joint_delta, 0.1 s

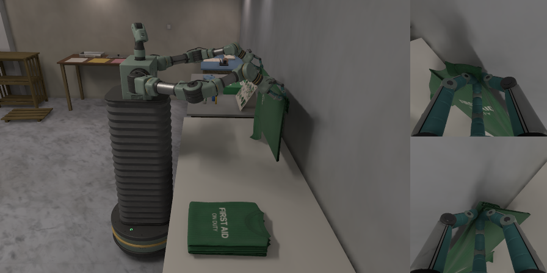R joints 92 35 -70 61 73 -65 -134, 816 -318 502, 85 0 -52, -52 -1 -85, 2, tips 0 -10 146, 5 6 144, -6 7 144. L joints 94 36 -76 62 75 -63 -132, 814 321 501, 85 0 -53, 53 0 85, 2, tips 0 10 146, 6 -7 145, -5 -7 145. Torso joints 500. Base. Camera 393 -1780 983, 2 90 -44, 100 -1 2

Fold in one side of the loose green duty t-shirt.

R503488510475461553481498t500515491i496494497m504493497 L504485510470464548481498t500484491i495507497m505507496 B500500500
